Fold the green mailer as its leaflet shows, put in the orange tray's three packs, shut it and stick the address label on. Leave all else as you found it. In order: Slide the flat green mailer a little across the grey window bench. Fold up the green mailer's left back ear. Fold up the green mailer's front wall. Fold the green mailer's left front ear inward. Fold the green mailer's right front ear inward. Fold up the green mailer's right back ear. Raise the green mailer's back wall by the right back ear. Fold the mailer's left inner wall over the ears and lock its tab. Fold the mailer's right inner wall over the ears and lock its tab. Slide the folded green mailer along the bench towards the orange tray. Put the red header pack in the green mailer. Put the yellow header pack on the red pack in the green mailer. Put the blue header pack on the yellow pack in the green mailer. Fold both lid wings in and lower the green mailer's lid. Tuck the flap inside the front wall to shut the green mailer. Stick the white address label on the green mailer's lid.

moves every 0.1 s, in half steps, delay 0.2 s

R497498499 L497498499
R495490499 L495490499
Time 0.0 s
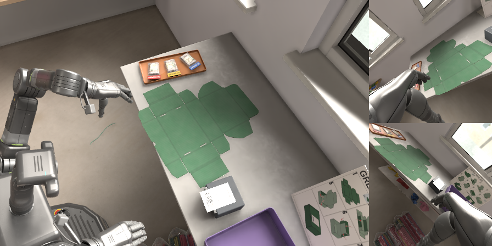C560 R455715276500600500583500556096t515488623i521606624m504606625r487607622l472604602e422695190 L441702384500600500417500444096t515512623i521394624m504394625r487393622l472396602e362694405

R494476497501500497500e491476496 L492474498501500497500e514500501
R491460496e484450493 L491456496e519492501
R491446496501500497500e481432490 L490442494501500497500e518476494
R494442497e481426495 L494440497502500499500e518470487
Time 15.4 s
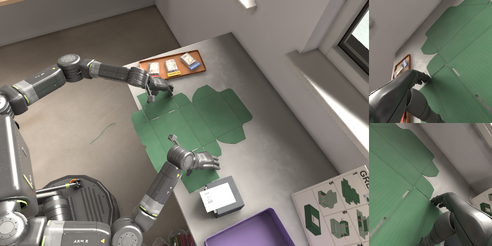C560 R520760347499599488589506545096t515488623i521606624m506605626r487607622l472604602e455729278 L474760436489599506411493455096t515512623i521394624m505395626r487393622l472396602e382718445

R453504479498504504500m499497501e494512474 L464504486499504503500
R451504480498504504500m499498501 L464504486499504503500
R452504482498504504500 L464504486499504503500m500502500
R455504482m500498501 L463502489498504504500
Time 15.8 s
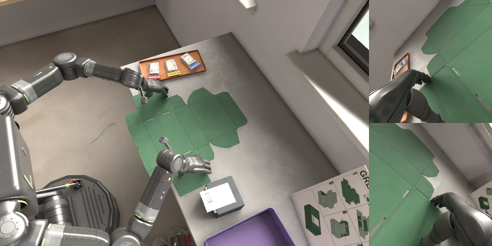C560 R511760343499599488590506542096t515488623i521606624m504604625r487607622l472604602e454731271 L468760434489599506410493458096t515512623i521394624m504394626r487393622l472396602e377719448

R469500486499502505500 L474498494
R493494492m500498500 L493492504
R508476498 L508476509
R512454500m500499500 L510454510499502498500m500499500e508474502
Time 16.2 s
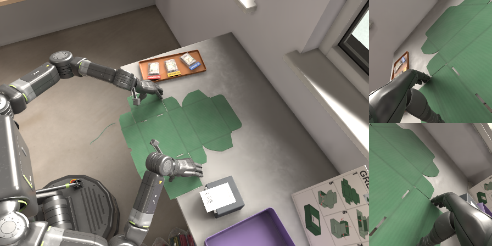C560 R503760340498599488591507540096t515488623i521606624m504605626r487607622l472604602e452733266 L462760432489599506409492460096t515512623i521394624m504395625r487393622l472396602e372719450

R495448515502490499500m500502500 L511446507497512488500
R467460538504472500500m500503500 L517454509497526474500m500498500
R444480563507460500500 L521470509493536465500
R436492572510454501500 L526484508493542460500
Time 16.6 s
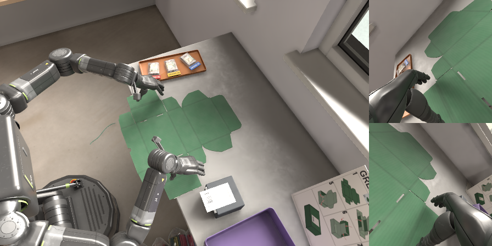C560 R504753341497599487590508542096t515488623i521606624m504604626r487607622l472604602e454730268 L465753434491599506407494463096t515512623i521394624m504395626r487393622l472396602e372715451

R432502574510452501500 L527492507492544458500
R432502574510450501500e496510525 L527494507492544458500
R433502571510452501500e497508527 L527494507492542458500
R437502567510456501500 L526494508493540460500
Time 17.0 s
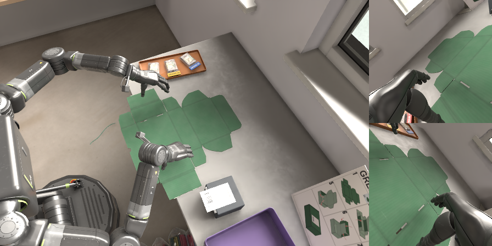C560 R492751356500600493572505569096t515488623i521606624m504606626r487607622l472604602e454732272 L471749435519598499402519491096t515512623i521394624m504394626r487393622l472396602e363719455

R448510553508464502500 L526496508494536462500
R467520535505476501500 L526494508494534462500e513554479
R482530517503486501500 L526496506493536465500e531578459
R492522507 L526498506495538464500e554582441
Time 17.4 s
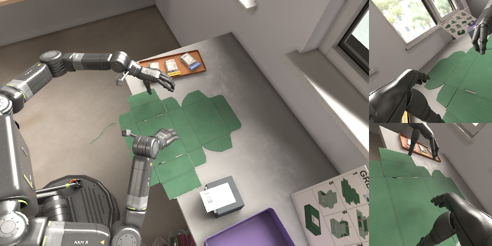C560 R479752370500600499547501588096t515488623i521606624m504606626r487607622l472604602e453734278 L478748437543589485412545517096t515512623i521394624m504394626r487393622l472396602e359724455

R496508500 L526498506494540462500e569558439
L518498503496528472500e554526457
L506496499
hold
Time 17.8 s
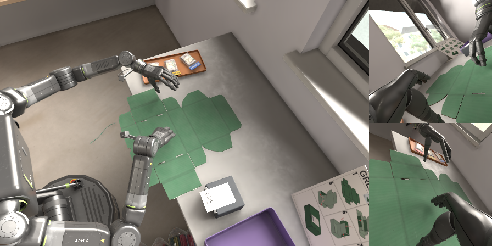C560 R477757373500600500541500591096t515488623i521606624m504606626r487607622l472604602e452736279 L484747438558574466434567534096t515512623i521394624m504394626r487393622l472396602e368739445

hold
hold
hold
hold
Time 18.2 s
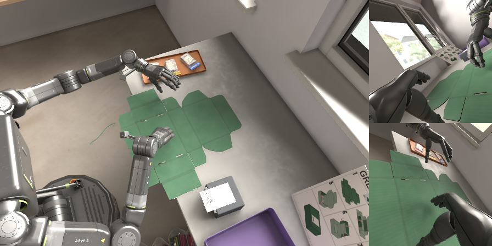C560 R477757373500600500542500591096t515488623i521606624m504606626r487607622l472604602e452736279 L485747438560571463439571537096t515512623i521394624m504394626r487393622l472396602e371740443

R503498498 L501498497
hold
R501498497
hold
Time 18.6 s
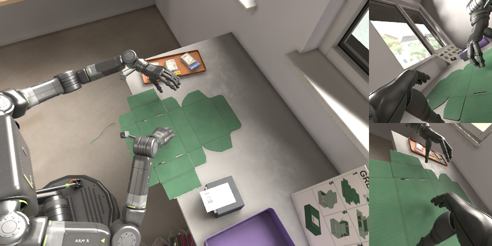C560 R477757373500600500542500591096t515488623i521606624m504606626r487607622l472604602e452736279 L485747438560571463439570537096t515512623i521394624m504394626r487393622l472396602e371740443

hold
hold
Le507508492
Le510514485
R499498498
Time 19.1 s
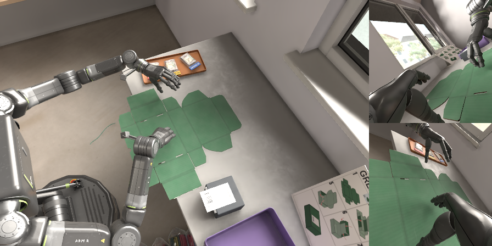C560 R477757373500600500542500591096t515488623i521606624m504606626r487607622l472604602e452736279 L485747438560571463439570537096t515512623i521394624m504394626r487393622l472396602e371740443

Le509508488
hold
hold
hold
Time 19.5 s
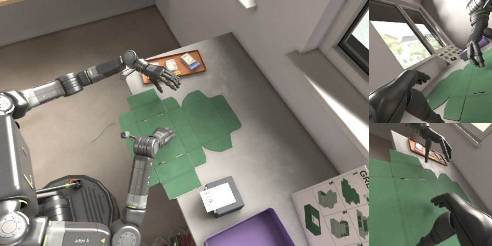C560 R477757373500600500542500591096t515488623i521606624m504606626r487607622l472604602e452736279 L485747438560571463439570537096t515512623i521394624m504394626r487393622l472396602e372742441

R499510498 L499502498t500497501i500503501m500503500r500503500l500502501
R500522500 L499508498t500492501i500509501m500509499r500509500l500506503
R502528499 L499512498t500489501i500511501m500511499r500512500l500508504
R502526499 L501510497t500488501i500513500m500511500r500512500
R501532497m500501500 L501510497t500488500i500511500m500513500r500512500l500504502
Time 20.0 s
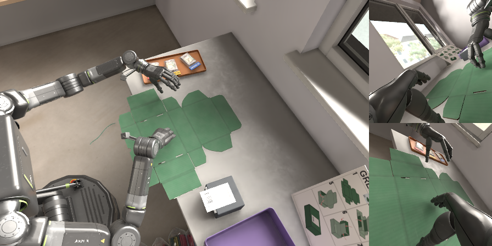C560 R477759373500600500542500591096t515488623i521606624m504606626r487607622l472604602e452738279 L485748438560571463439570537096t515509624i521398625m504397626r488397622l472398604e372743440

R501540497498500501500 L500512500t500497500i500501500m500502500r500506500l501506503
R501538497498500497500 L501514502t500483500i500507501m500505500r500506500l501508503
R500536496498500492500m500503501 L503514501t500498500i500504500m500503500l500508502
R498534492500500488500t500504501m500505500 L504512500t500497499i500503499m500505500
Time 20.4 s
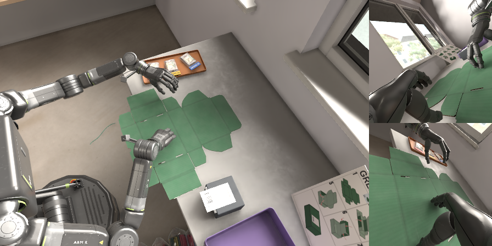C560 R478761374502600503541496591096t515486622i521606624m504604625r487607622l472604602e450739278 L485750438560571463439570537069t515495625i521411626m504411625r488411622l472405607e373743439

R498532489505500485500t501506502m500506500 L505510497t500500499i500498499m500501500
R498532489507500484500t501507503m500505500 L513504486t501483498i500506500m500504500
R498532489508500486500t501509503 L523498475t500501500i500501500m500501500
R501534490505498497500t501510503m500504500 L528496472i500501500
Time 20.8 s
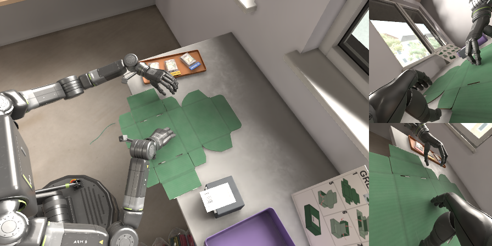C560 R478761374511599504541492591096t515482621i521606624m504605625r487607622l472604602e450740277 L485754438560571463439570537061t515490624i521414625m504414625r488414622l472413609e374744438

R502536492501498509500 L528496472
R505536493496500514500t501510504 L520496479499500498500t502502500
R503536494497500515500t501510504m501500500 L511494487t504497501
R501536495497498515500t502511504m502499500 L508478482501500502500t506495501
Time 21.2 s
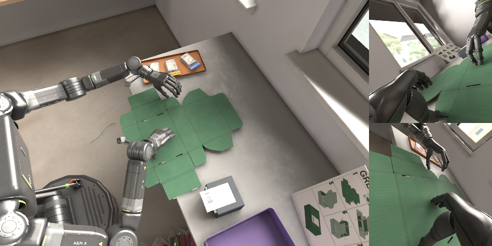C560 R478761374513599504541491591096t515485621i521606624m503609625r487607622l472604602e450741277 L490754434560571463439570537065t511495624i521416625m504415625r488414622l472413609e377744435

R500536493497498515500m502498501 L510462473504500507500t507493501
Rt502512503m502497502 L514454464504500507500t510490501
Rt501512503m502495502 L518460455502500508500t512487501
R497536495496498505500m502494503 L522470446501500509500t515485501e513480502
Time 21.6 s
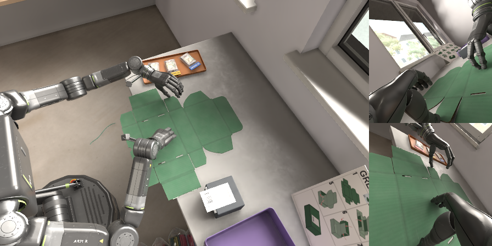C560 R478761374503600501542497591096t515486622i521606624m503611623r487607622l472604602e451739279 L491750432559573465438568538069t508500623i521416625m504415625r488414622l472413609e378742436

Rt501513504m503494503 L525482439501502509500t518484501e515482498
Rm503493503 L527498436502502511500t520484501
Rt501514504m503492503 L529516435502502511500t520488501
Rm504490503 L529528442503500512500t515500501
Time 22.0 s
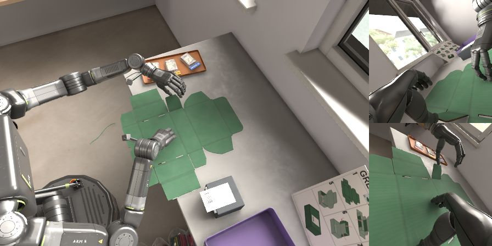C560 R478761374502600502542497591096t515486622i521606624m503611624r487607622l472604602e451739279 L494741425555578469434563541062t506493623i521416625m504415625r488414622l472413609e381736438

Rt500513503m503489503 L524512454503498510500t505501500
Rm502489503 L519516457506500510500t502503500
Rt498514503m502488503 L517526462507500512500t500505500
Rm502487503 L519534468507500512500t499506501
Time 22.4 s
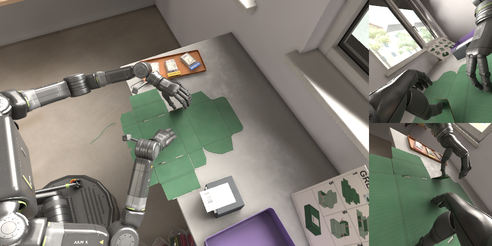C560 R479761373502600502542497591096t517486623i521606624m504611624r487607622l472604602e451739279 L499745413547583471429555543052t526482624i521416625m504415625r488414622l472413609e386734434

Rt498515504m502486504 L516538472507500512500t497506501
Rt498516504m502486504 L511534482506500510500t495506500
Rm502485504 L507524492506500506500t494505500
Rt497517504m502484503 L503512498t493504500
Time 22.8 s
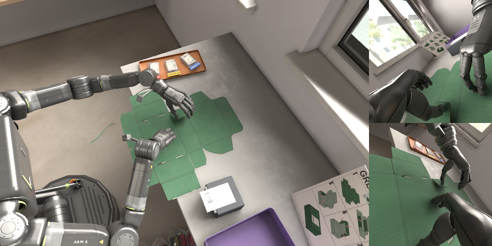C560 R479761374502600502542497591096t517486622i521606624m504610624r487607622l472604602e451739279 L502752406540589475424547546057t525488625i521416625m504415625r488414622l472413609e391733430

L499502503t492503500
Rm503483503 L494482513496500493500t491502499
Rt497518504m503482503 L487458529492500486500t493502499
Rm503482503 L476446546489500481500t496501499
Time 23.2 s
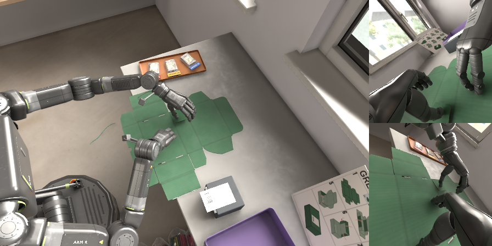C560 R479761374502600503542497591096t516486622i521606624m503610625r487607622l472604602e451739279 L503754405537590478423543547060t519491625i521416625m504415625r488414622l472413609e392733429

Rm503481503 L468452556487498482500
Rt497519504m503480503 L450464550492494491500t502499500e443510545
R495534496 L433474532501490502500t503498501e428502556
R494516494t497520504m503479503 L415480510507484512500e416492563
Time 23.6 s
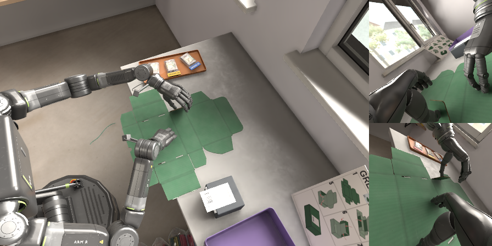C560 R479761374502600503542497591096t516486622i521606624m503610625r487607622l472604602e451739279 L499745413547584472428555543062t512493624i521416625m504415625r488414622l472413609e386735434

R496494493493496504500 L404486494507480517500e414484559
R501482495495480503500m502481502 L397490479506482515500
R507474496497464502500t500506501 L394496465503484510500
R514476496501448502500t502489498m499505499 L395508450501486502500
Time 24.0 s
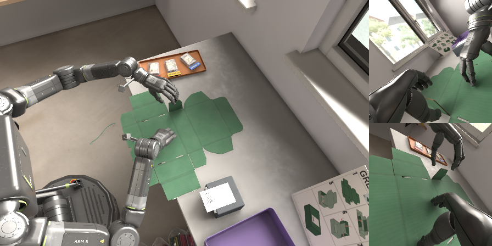C560 R479760374501600501541498591089t513499625i521606624m506600627r487607622l472604602e451738279 L482741417545587480421549537061t514491625i521416625m504415625r488414622l472413609e369734447

R518488499501440502500t502484497m498515498 L398518439497490495500
R522498499500436500500t502485497m498516498 L399524434495492491500
R521500500500436500500 L401526433496492489500
R518508499500444500500 L404526433496494489500
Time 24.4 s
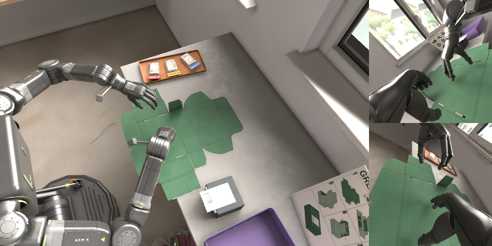C560 R481757373500600500515500599085t514499626i521606624m506592627r487607622l472604602e453733281 L463742411545588486417547529060t515491625i521416625m504415625r488414622l472413609e351735453

R513518499500454500500 L406528434496494489500
R508526498502474499500m500501500 L429544442495492484500
R502530496502490499500 L456562452493490481500
R501534497 L481572463495492480500
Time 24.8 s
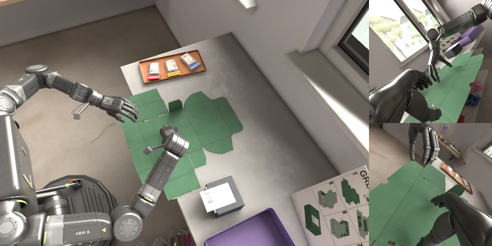C560 R485758373499600500469500595096t515488623i521606624m504606625r487607622l472604602e454729290 L441748396554583486420556522060t515491625i521416625m504415625r488414622l472413609e333742451

R500536496497500499500 L495566475497492483500
R500538496 L503544489498496489500
R500536496
Rm499501502 L505504501
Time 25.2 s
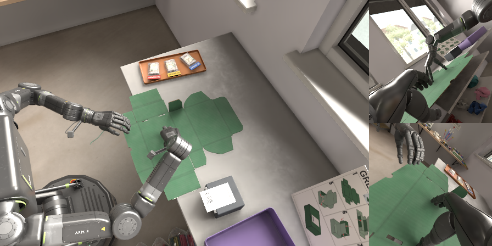C560 R486761374500600503464497593096t515487623i521606624m504606624r487607622l472604602e453730290 L435760388566574486427567515060t515491625i521416625m504415625r488414622l472413609e320758437

Rt500502501 L503502501
Rt500503501m499502502
Rm499502502 L515498503500500500500
L539498507499502498500
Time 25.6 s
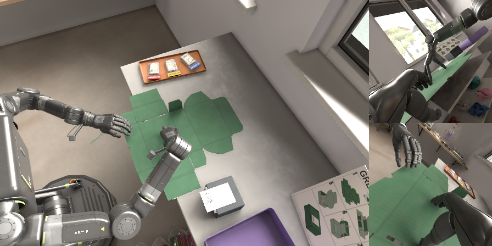C560 R485761374500600504464497593096t515486622i521606624m504605624r487607622l472604602e453730291 L435763387567573486429569515060t515491625i521416625m504415625r488414622l472413609e318760435

Rt501504501m499503502 L552490509500504496500
L548478507499504498500
L534464503500502504500
L522454501502500508500
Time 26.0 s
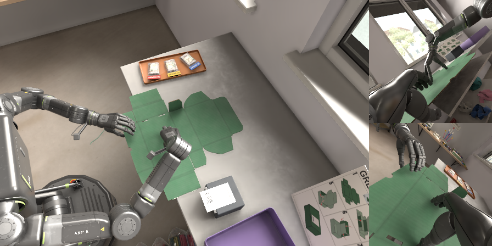C560 R485761374500600504464496593096t515486622i521606624m504605625r487607622l472604602e453730290 L441762388568572485430570515060t515491625i521416625m504415625r488414622l472413609e324761436

Rt501505502m499503502 L517450502503496512500
L521448504504490514500t499493500
L525450507503488517500t499492500e570482513
Rm499504501 L528454509503486517500t499491500e575480510
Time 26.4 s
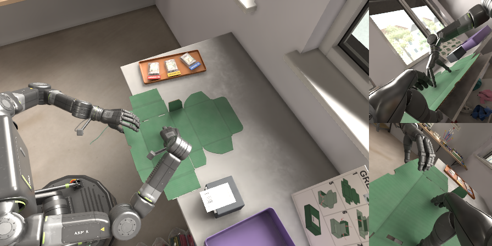C560 R486761374500600504464496593096t515486622i521606624m504606625r487607622l472604602e453730290 L446754389564575486426566516066t516497624i521416625m504415625r488414622l472413609e334757440

Rt500505502 L536460514502486515500t500491500
L542470517502486515500
L546480520502486515500t499490500
R499538498m498504500 L548488518501488513500t499489500
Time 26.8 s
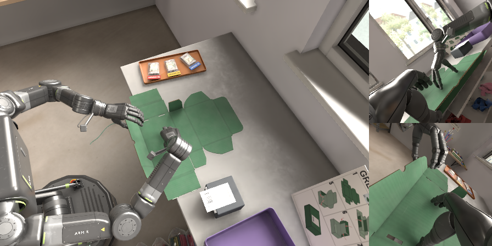C560 R486761373500600504464496593096t515487623i521606624m505606626r487607622l472604602e453731290 L451746391556582493418557509065t515495624i521416625m504415625r488414622l472413609e349754441

L549496520502488511500
L550504522501486509500t499489499
L548512523500486507500t499489499
L545522522500488507500
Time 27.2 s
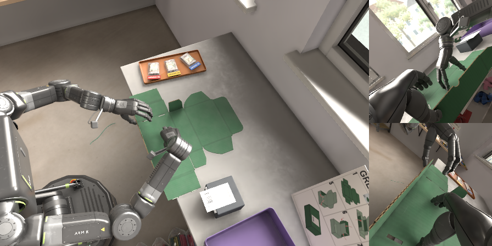C560 R486761373500600504464496593096t515487623i521606624m504606625r487607622l472604602e453730290 L460743395548587499413548502063t515493624i521416625m504415625r488414622l472413609e362751439

L539526519500490507500t500491500
L530528515501492506500
L518522511500494504500
L510514506t500494500
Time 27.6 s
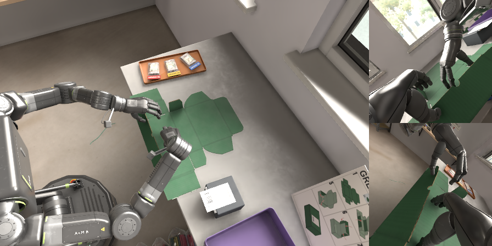C560 R486761373500600504464497593096t515488623i521606624m504606625r487607622l472604602e453730290 L468746398543590502410543494059t515489624i521416625m504415625r488414622l472413609e368751436

L496502500501502497500t499495500
L476484491502508492500t500495500
L460472486500522493500
L453474486501538502500t500498500
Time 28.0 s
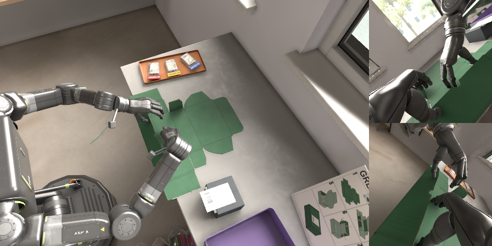C560 R486761373500600504464497593096t515488623i521606624m504607625r487607622l472604602e453730291 L469747399542591503409542493058t515488624i521416625m504415625r488414622l472413609e370751435

L453484490503550510500t500499500
L455488494505558516500t499501500
L454492501503564517500
L451496508500568512500t499502500
